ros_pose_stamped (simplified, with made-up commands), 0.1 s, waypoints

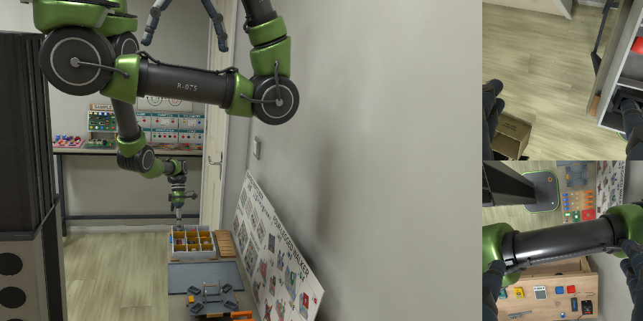R 273 -202 1619, 0 0 -100, 100 0 0, 126, tips 0 -75 146, 12 74 147, -12 74 147. L 297 585 849, -2 22 -98, 10 -97 -22, 126, tips 0 76 145, 12 -74 146, -12 -74 147. Base. Camera 235 -981 1625, 20 93 -30, 98 -18 8
right_pose: {position: {x: 0.2734, y: -0.2020, z: 1.6188}, orientation: {x: -0.707, y: -0.707, z: 0.001, w: 0.000}}
right_gripper: {position: 0.1261}
right_thumb: {thumb_x: 0.0000, thumb_y: -0.0748, thumb_z: 0.1456}
right_index: {index_x: 0.0115, index_y: 0.0736, index_z: 0.1467}
right_middle: {middle_x: -0.0115, middle_y: 0.0736, middle_z: 0.1467}
left_pose: {position: {x: 0.2974, y: 0.5846, z: 0.8489}, orientation: {x: -0.993, y: -0.051, z: 0.006, w: 0.110}}
left_gripper: {position: 0.1261}
left_thumb: {thumb_x: 0.0000, thumb_y: 0.0763, thumb_z: 0.1454}
left_index: {index_x: 0.0115, index_y: -0.0739, index_z: 0.1465}
left_middle: {middle_x: -0.0115, middle_y: -0.0740, middle_z: 0.1466}
base: {forward: 0.0000, left: 0.0000, turn_left: 0.000}

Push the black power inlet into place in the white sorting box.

right_pose: {position: {x: 0.2738, y: -0.2021, z: 1.6188}, orientation: {x: -0.707, y: -0.707, z: 0.000, w: 0.000}}
left_pose: {position: {x: 0.2983, y: 0.5844, z: 0.8638}, orientation: {x: -0.992, y: -0.052, z: 0.007, w: 0.114}}
left_gripper: {position: 0.1254}
left_thumb: {thumb_x: 0.0000, thumb_y: 0.0759, thumb_z: 0.1456}
left_index: {index_x: 0.0115, index_y: -0.0738, index_z: 0.1466}
left_middle: {middle_x: -0.0115, middle_y: -0.0739, middle_z: 0.1467}
base: {forward: -0.0002, left: 0.0006, turn_left: 0.001}
